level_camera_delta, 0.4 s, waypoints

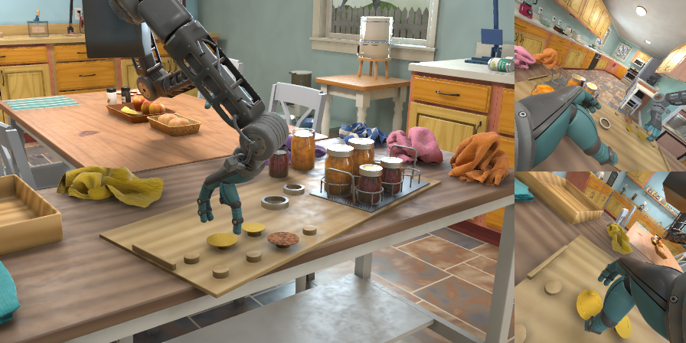R -70 432 1041, 0 100 0, -71 0 71, 76, tips 15 2 124, 23 92 125, 6 92 125, -10 40 66. L -84 282 1510, -15 45 -88, -98 1 17, 86, tips 15 4 124, 21 -97 126, 4 -97 126, -12 -98 122. Base. Camera 496, 0 30 95, 100 -1 0

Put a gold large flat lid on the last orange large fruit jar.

R501542501502500502500t500500500i500500500m500500500r500500499 L500500501t500500500i500500500r500500500 B500500500
